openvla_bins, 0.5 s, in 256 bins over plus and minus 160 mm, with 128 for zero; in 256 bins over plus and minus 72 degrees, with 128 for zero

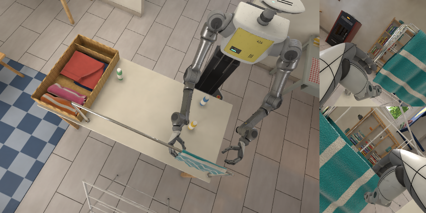R 137 301 1215, 49 87 -8, -83 43 -36, 36, tips 14 24 134, 25 77 135, 6 77 135, -12 78 132. L 421 318 1214, -96 26 8, -20 -89 41, 37, tips 14 -24 134, 25 -77 135, 6 -78 135, -12 -78 131. Base. Camera 2218, 10 -34 -93

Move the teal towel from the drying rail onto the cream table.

124 130 127 128 128 128 62 128 130 128 128 124 128 128 124 128 128 122 128 128 128 128 128 128 128 92 128 128 128 128 128 128 128 128 128 128 128 128 128 128 128
